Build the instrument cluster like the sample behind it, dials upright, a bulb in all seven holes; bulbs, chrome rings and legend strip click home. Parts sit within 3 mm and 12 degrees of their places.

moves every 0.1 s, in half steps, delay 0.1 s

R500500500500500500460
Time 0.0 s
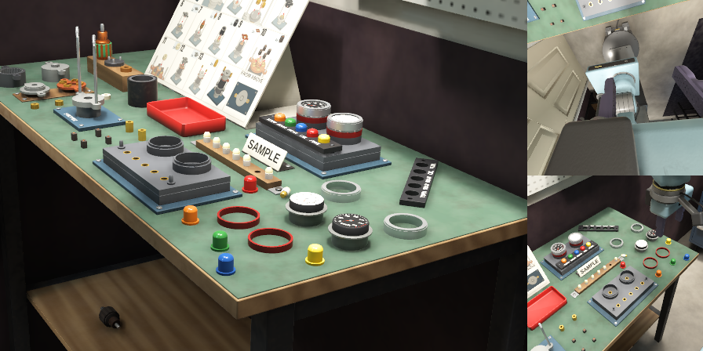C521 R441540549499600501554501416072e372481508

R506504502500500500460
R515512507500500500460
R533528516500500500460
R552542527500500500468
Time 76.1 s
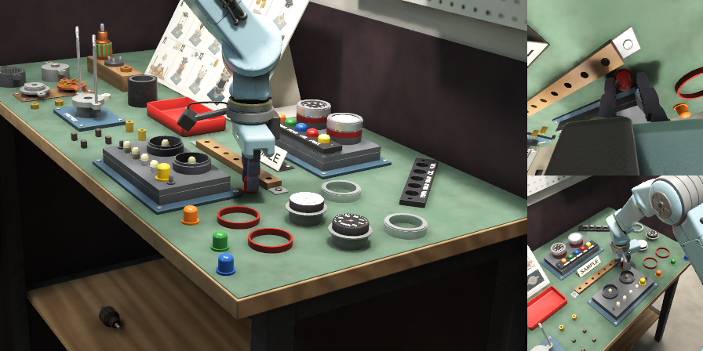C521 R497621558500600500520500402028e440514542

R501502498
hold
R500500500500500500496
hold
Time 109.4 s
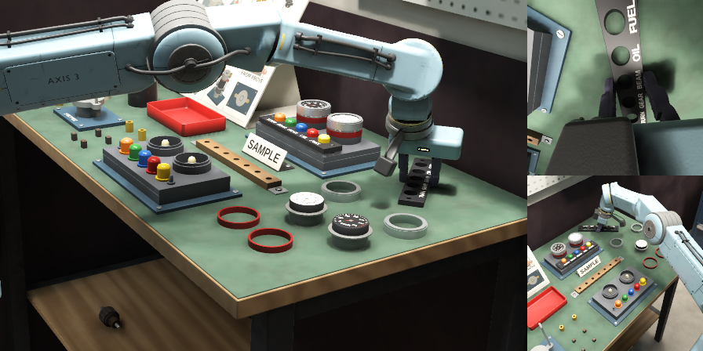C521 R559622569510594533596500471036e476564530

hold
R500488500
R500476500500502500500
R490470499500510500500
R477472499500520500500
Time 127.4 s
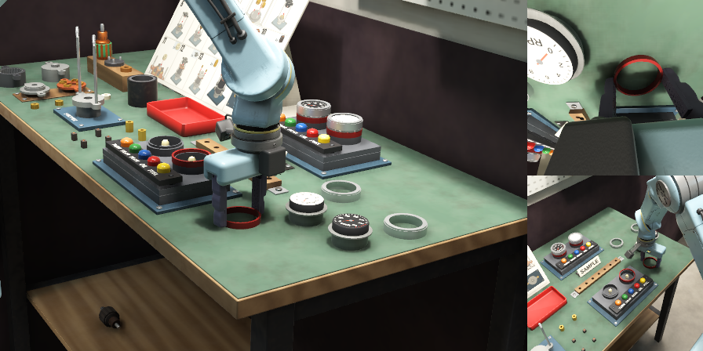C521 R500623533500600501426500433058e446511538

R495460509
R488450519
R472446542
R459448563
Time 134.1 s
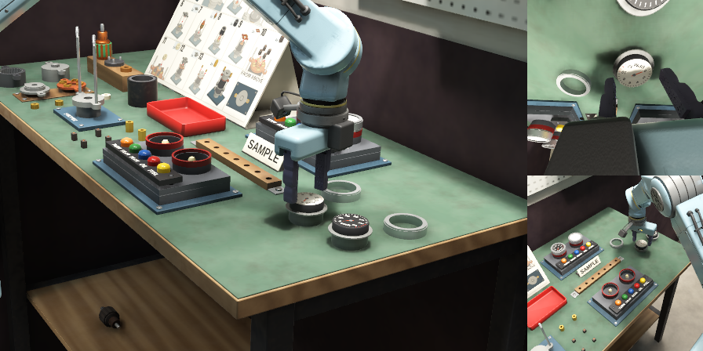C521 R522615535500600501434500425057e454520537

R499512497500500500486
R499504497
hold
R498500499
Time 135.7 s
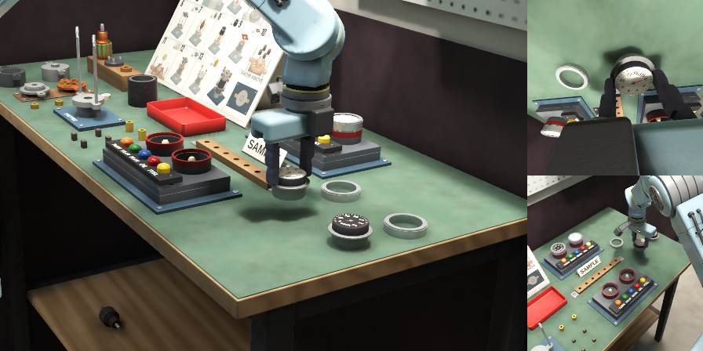C521 R514609538500600501417500445047e448515541

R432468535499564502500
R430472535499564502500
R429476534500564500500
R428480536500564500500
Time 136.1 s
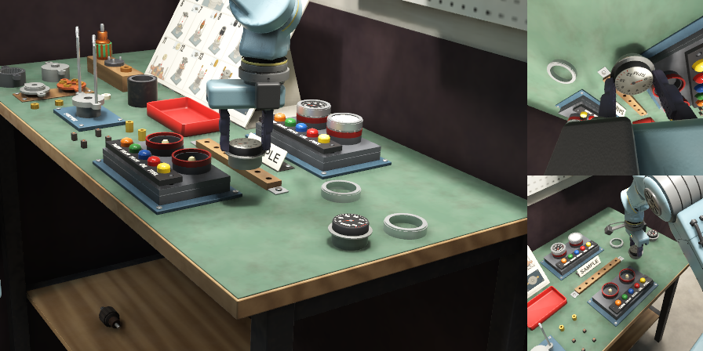C521 R500602545500600501401500490047e434506549

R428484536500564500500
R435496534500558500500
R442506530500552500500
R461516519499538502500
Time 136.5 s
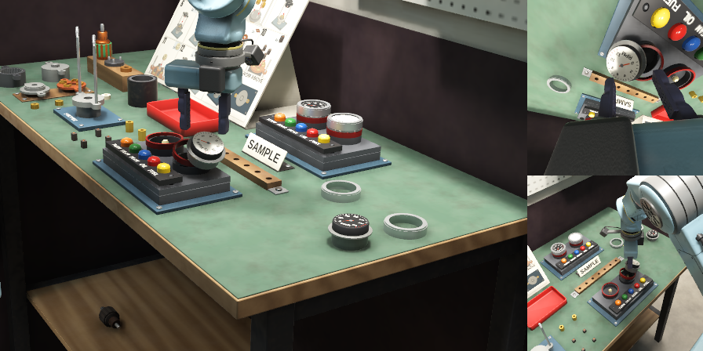C521 R485600553500600501406500534048e421501556

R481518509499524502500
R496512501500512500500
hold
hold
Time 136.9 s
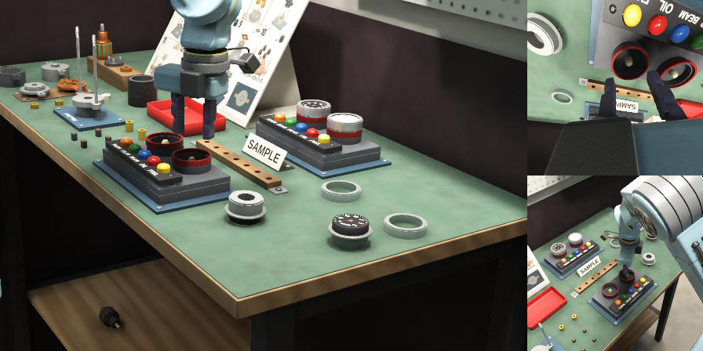C521 R481603555500600500413500549041e417502560

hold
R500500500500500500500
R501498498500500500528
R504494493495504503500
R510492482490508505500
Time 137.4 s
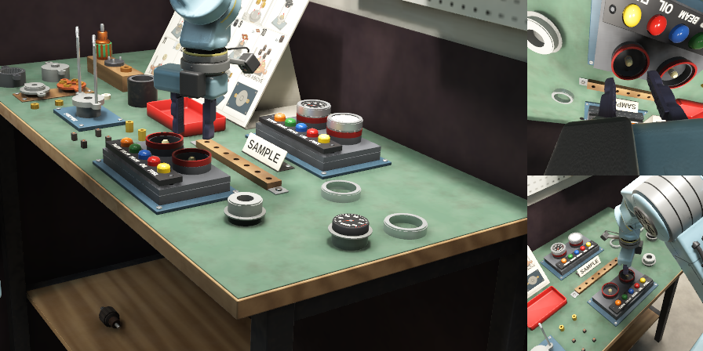C521 R481603555500600501413500549044e417502560

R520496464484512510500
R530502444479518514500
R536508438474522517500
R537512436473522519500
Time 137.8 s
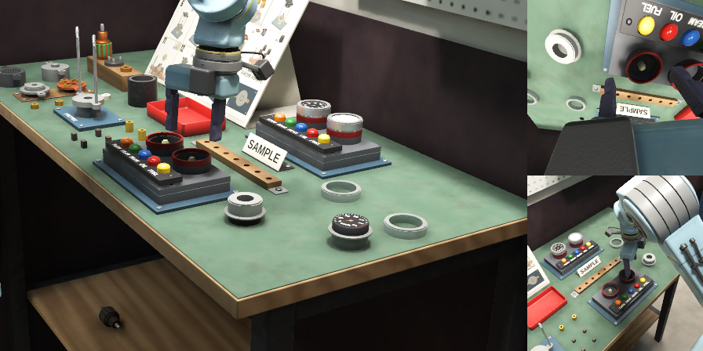C521 R484602549494600492416499555069e422506563

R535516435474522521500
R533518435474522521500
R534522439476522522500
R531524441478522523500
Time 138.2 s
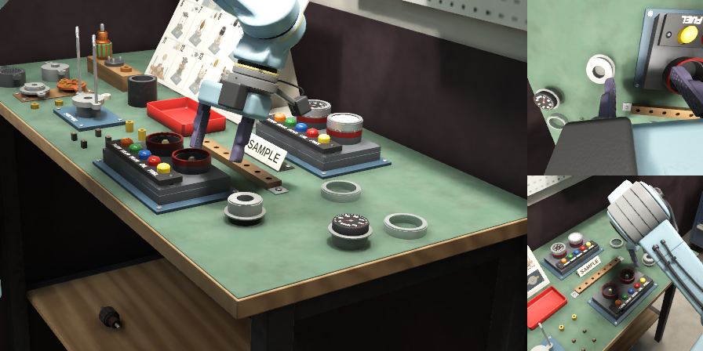C521 R492605534474593474428499570069e436519566

R530528444480520523500
R525530453483518522500
R516528469486514517500
R507520485491508510500
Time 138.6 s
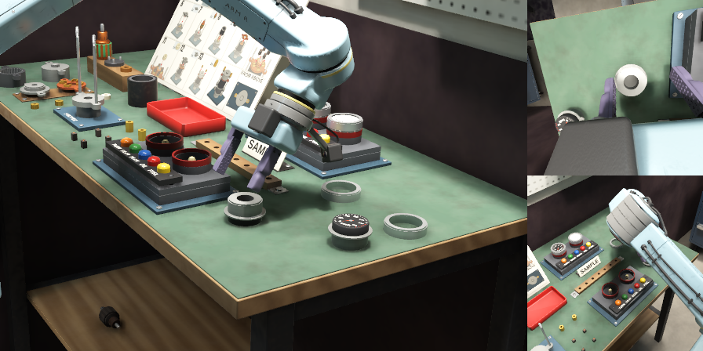C521 R498610523456584467439499579069e452535563

hold
hold
R500500500
hold
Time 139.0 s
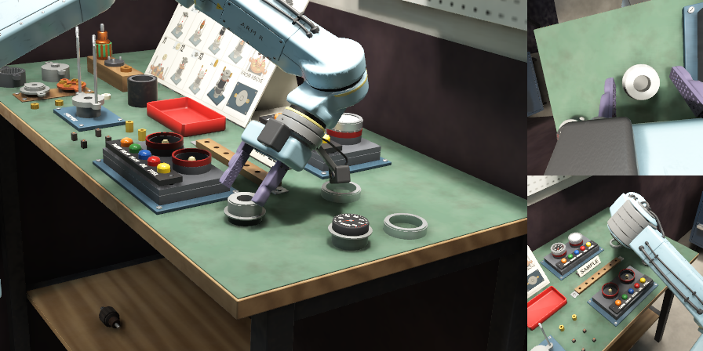C521 R499613520449579465443500582069e455539562

hold
hold
R503512505
R504524508
R503532505
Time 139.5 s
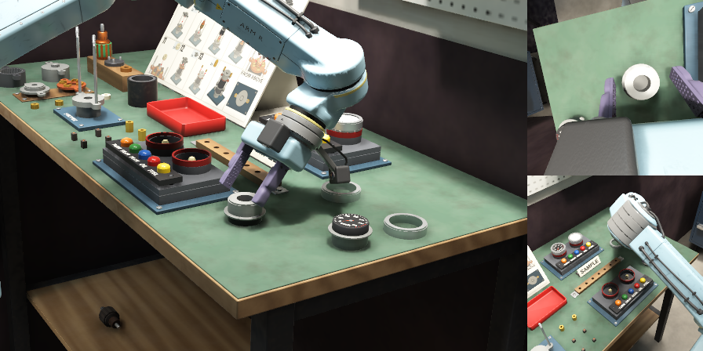C521 R499614520450579465443500582069e456540562

R499532502
R499526502
R499516504502500501481
R497506503
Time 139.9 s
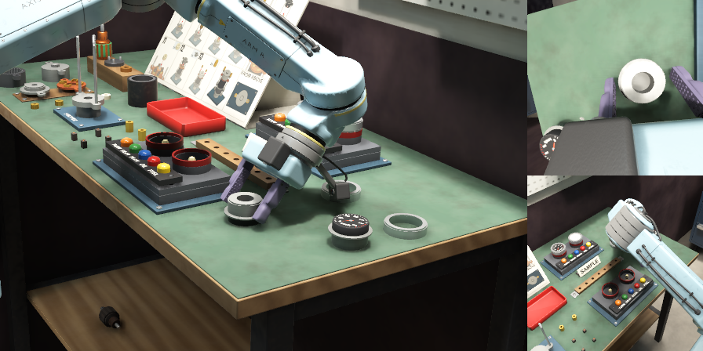C521 R500621521449579465443500582069e457544563

R497502503500500500500
hold
hold
hold
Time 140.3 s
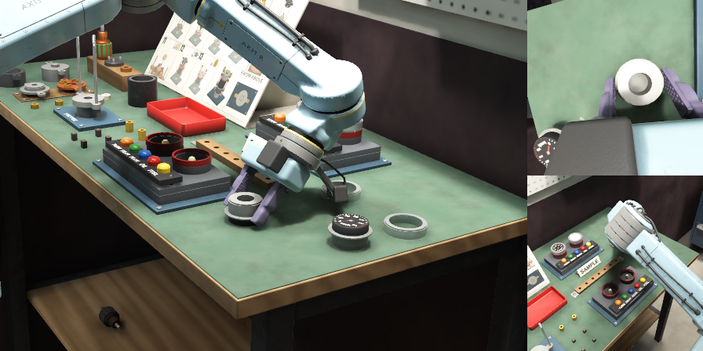C521 R499622522449579465443499582058e457544563

hold
R500500500500500500490
hold
hold
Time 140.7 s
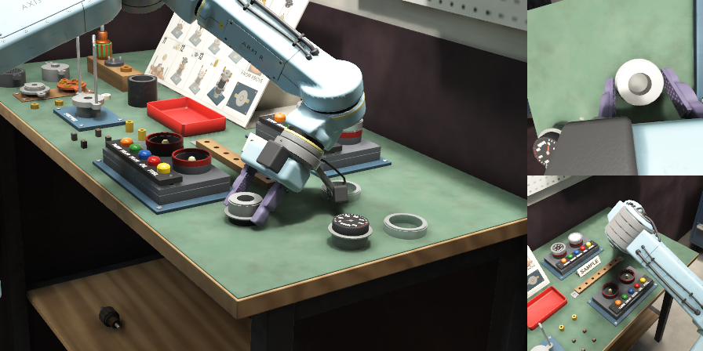C521 R499622522449579466443499582057e457544563

R500486500
R500472500501500498500
R500470500507500490500
R502478501515500479500
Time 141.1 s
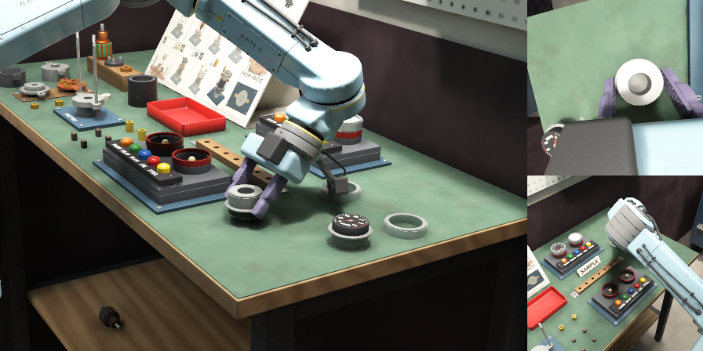C521 R499618522451580466443499582057e456542563

R502486501525500466500
R502492501533500456500
R502496501537500449500
R503496503537500449500
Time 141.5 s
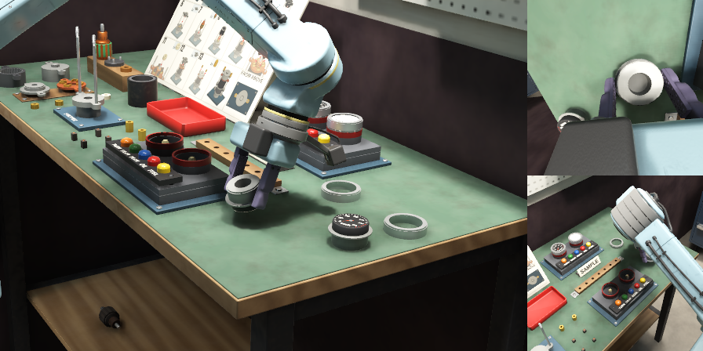C521 R500616522470593480443499582057e450529561

R503498503536500451500
R503498503536500451500
R504498501533500456500
R502498501526500462500
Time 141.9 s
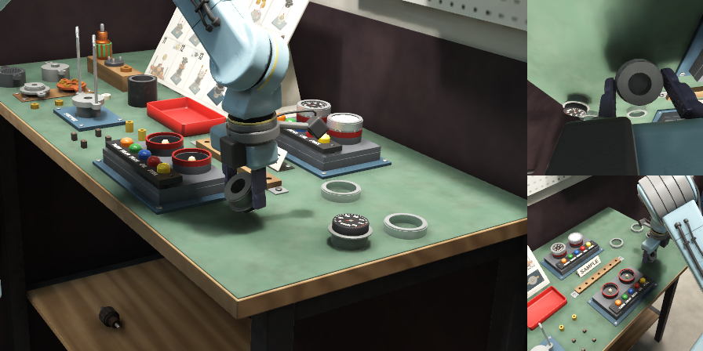C521 R500615523512599509443499582057e442513549

R503500503525500466500e490460411
R501498503525500468500
R502498501522500471500
R501500503521500473500
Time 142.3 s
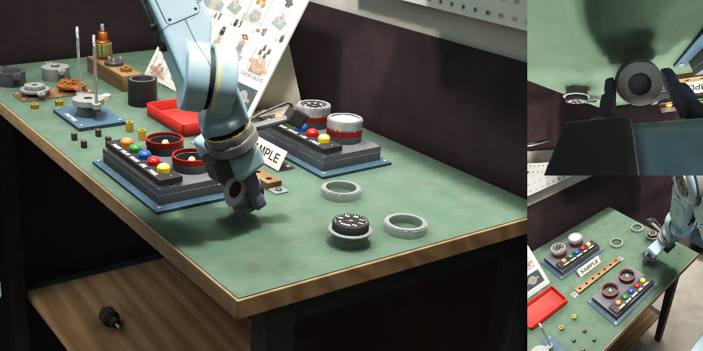C521 R501615523533591524443499582057e439504531

R501500504522500471500e514506475
R501500503525500466500
R503502503526500462500
R504504499528500458500e543534457
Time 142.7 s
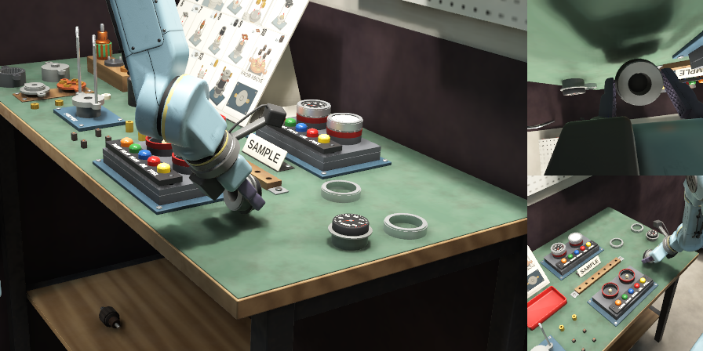C521 R501615523555574539443498582057e442505524

R503502503531498453500e552542422
R502500501530500459500e549546417
R503500499523500467500
R499504502515498479500
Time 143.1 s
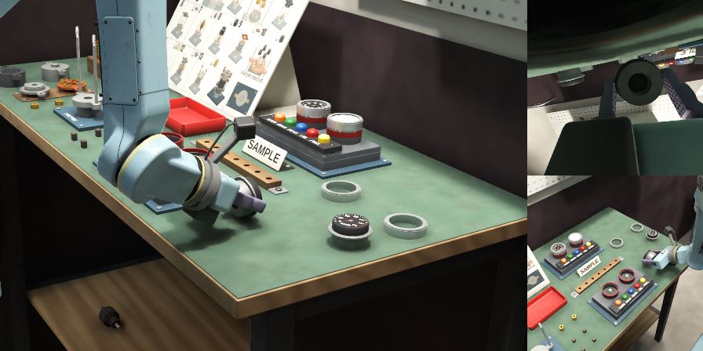C521 R502616523574544551444499583057e451513511

R500510500507500492513
R500510500
hold
hold
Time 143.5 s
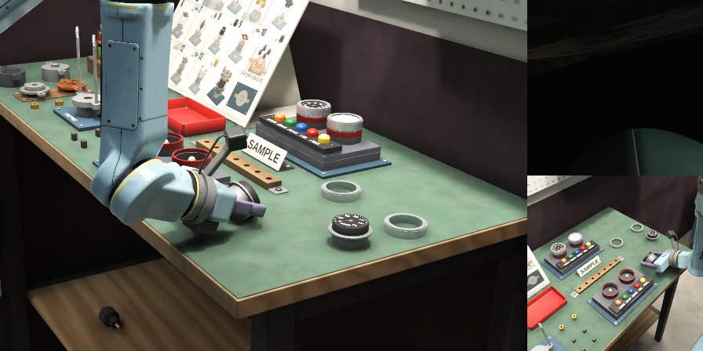C521 R502617523577537553444499583070e456518507

hold
R501500498
R504500495
R504500495493498508500
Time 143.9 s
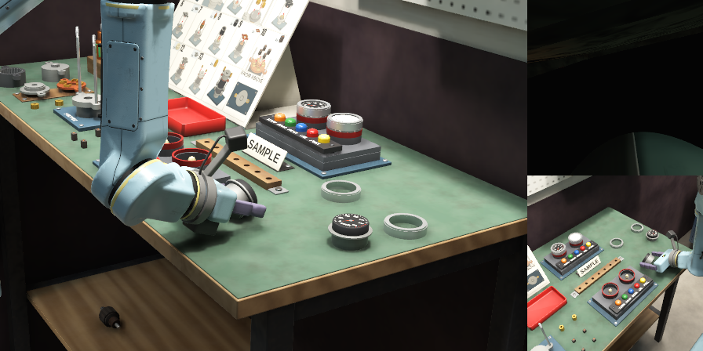C521 R502617523576537553444499583070e456518507

R501502496485498521500
R498502499477500533500e461458559
R498502499470500543500e454456588
R499500497467500544500e455462584
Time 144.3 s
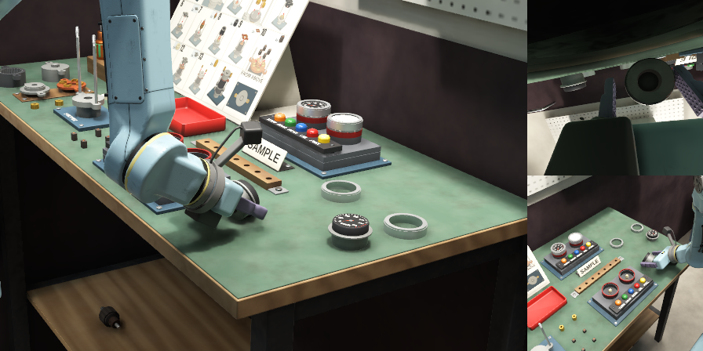C521 R502618523567557548443499582070e452513513

R499500496471500539500
R499500496474502536500
R499500497475502534500
R499500497475500532500e487496536
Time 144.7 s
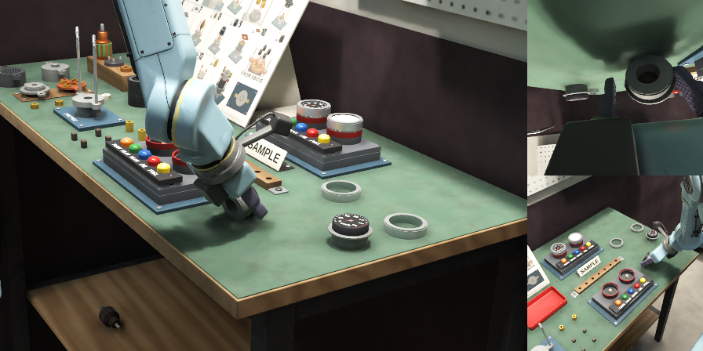C521 R502618522549580536443499582070e444506525

R501500498478500531500e493508556
R500502500478502529500e500520573
R499502497477502533500e505536592
R497502497474500538500e508554607
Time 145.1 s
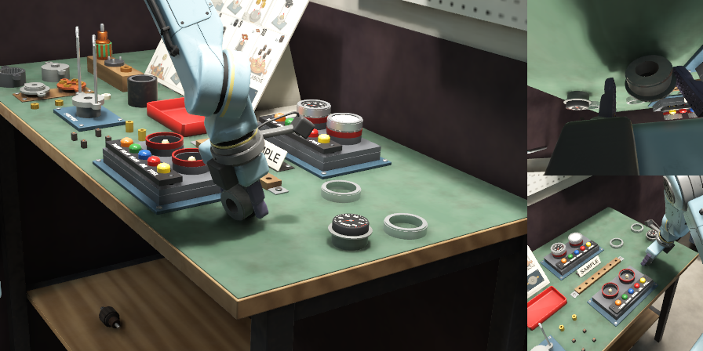C521 R502618522526595519443499582070e442507536

R496500499470500543500e514572611
R496500499464500548500
R495500496461500551500
R495500494467502546500
